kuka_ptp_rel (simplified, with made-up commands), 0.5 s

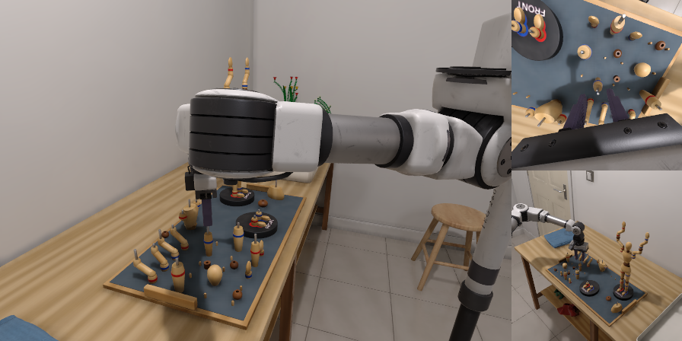R joints -43 97 99 105 85 79 89, 725 -81 121, -1 -2 -100, -50 87 -1, 36. Torso joints 670. Base. Camera 395 523 486, 30 -89 -34, -94 -33 1

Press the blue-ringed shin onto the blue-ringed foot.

PTP_REL {A1 0.18, A2 -2.19, A3 2.82, A4 -0.32, A5 2.80, A6 -2.17, A7 -0.11}
